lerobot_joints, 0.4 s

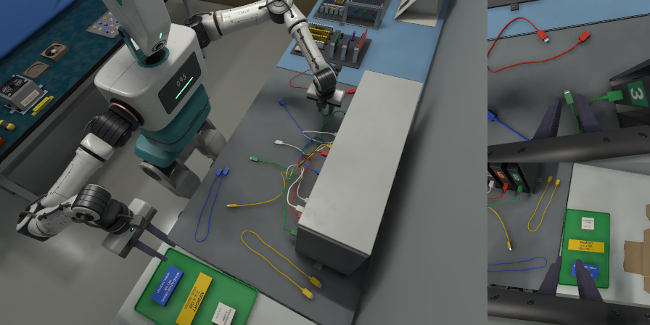R joints 143 103 -112 125 90 -103 23, 347 -450 213, 34 0 -94, 0 -100 0, 30. L joints 102 34 -124 79 91 -80 134, 540 328 34, 0 34 -94, 100 0 0, 33. Torso joints 321. Base. Camera 712 -481 968, -33 41 -85, 88 46 -13
{"right_j1.pos": 143.4, "right_j2.pos": 103.4, "right_j3.pos": -111.7, "right_j4.pos": 125.2, "right_j5.pos": 90.4, "right_j6.pos": -103.4, "right_j7.pos": 23.4, "right_grip.pos": 24, "left_j1.pos": 102.5, "left_j2.pos": 33.8, "left_j3.pos": -123.7, "left_j4.pos": 79.4, "left_j5.pos": 90.6, "left_j6.pos": -79.6, "left_j7.pos": 133.6, "left_grip.pos": 26, "t1.pos": 320.7, "forward.pos": 0.0, "left.pos": 0.0, "turn_left.pos": 0.0}

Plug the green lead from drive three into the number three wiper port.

{"right_j1.pos": 143.5, "right_j2.pos": 103.4, "right_j3.pos": -111.7, "right_j4.pos": 125.2, "right_j5.pos": 90.4, "right_j6.pos": -103.4, "right_j7.pos": 23.4, "right_grip.pos": 24, "left_j1.pos": 100.4, "left_j2.pos": 33.0, "left_j3.pos": -123.6, "left_j4.pos": 77.7, "left_j5.pos": 89.9, "left_j6.pos": -78.4, "left_j7.pos": 133.5, "left_grip.pos": 26, "t1.pos": 320.7, "forward.pos": 0.1, "left.pos": 0.0, "turn_left.pos": 0.0}
